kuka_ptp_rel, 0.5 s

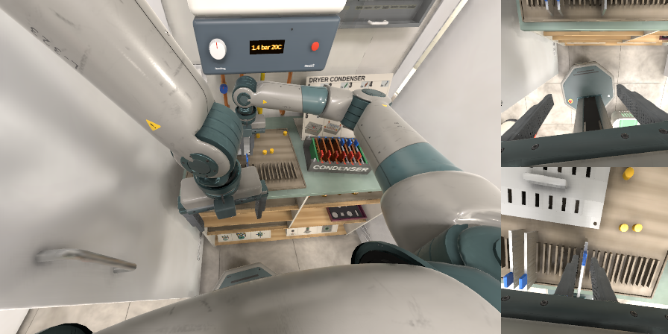R joints 78 29 -82 102 -100 94 -100, 591 -108 113, 0 0 -100, -13 -99 0, 24. L joints 147 -5 -122 142 -60 29 -69, 281 -2 233, 0 0 -100, 0 -100 0, 128. Torso joints 756. Camera 128 -17 633, 59 -13 -80, -22 -97 0

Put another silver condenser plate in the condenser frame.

R: PTP_REL {A1 -1.26, A2 -0.30, A3 -0.98, A4 -0.61, A5 -1.42, A6 -0.84, A7 -0.20}
L: PTP_REL {A1 -0.04, A2 0.06, A3 -0.05, A4 -0.01, A5 -0.01, A6 0.02, A7 -0.06}
